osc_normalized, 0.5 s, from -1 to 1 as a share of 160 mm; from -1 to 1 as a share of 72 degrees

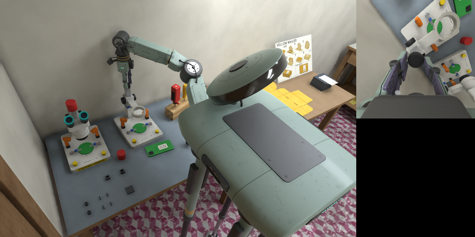R 769 158 270, -2 -1 -100, -84 55 1, 39. Base. Camera -262 492 1036, 60 -40 -69, -50 -86 6

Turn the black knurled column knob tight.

[-0.001, 0.004, -0.003, 0.008, 0.008, 0.579, 0.21, 0.000, 0.000, 0.000]
